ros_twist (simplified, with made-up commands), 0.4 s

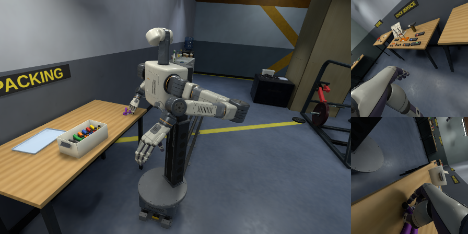R 67 -496 15, 36 -22 -91, 50 86 -1, 13, tips 15 27 124, 16 66 125, 6 43 74, -10 40 66, -21 39 59. L 400 480 303, 0 1 -100, -100 -8 0, 96, tips 15 12 123, 21 -106 124, 4 -106 125, -13 -107 122, -28 -104 102. Base. Camera 688 1000 767, -55 -71 -44, -81 58 7

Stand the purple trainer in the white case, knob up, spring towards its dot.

right_twist: {linear: {x: 0.000, y: -0.001, z: -0.001}, angular: {x: 0.00, y: 0.00, z: 0.00}}
right_gripper: {position: 0.007}
right_thumb: {thumb_x: 0.000, thumb_y: 0.011, thumb_z: 0.000}
right_index: {index_x: 0.000, index_y: -0.012, index_z: -0.001}
right_middle: {middle_x: 0.000, middle_y: 0.000, middle_z: 0.000}
right_ring: {ring_x: 0.000, ring_y: 0.000, ring_z: 0.000}
right_little: {little_x: 0.000, little_y: 0.000, little_z: 0.000}
left_twist: {linear: {x: 0.000, y: 0.000, z: 0.000}, angular: {x: 0.00, y: 0.00, z: 0.00}}
left_gripper: {position: 0.096}
left_thumb: {thumb_x: 0.000, thumb_y: 0.000, thumb_z: 0.000}
left_index: {index_x: 0.000, index_y: 0.000, index_z: 0.000}
left_middle: {middle_x: 0.000, middle_y: 0.000, middle_z: 0.000}
left_ring: {ring_x: 0.000, ring_y: 0.000, ring_z: 0.000}
left_little: {little_x: 0.000, little_y: 0.000, little_z: 0.000}
cmd_vel: {linear: {x: 0.000, y: 0.000}, angular: {z: 0.000}}
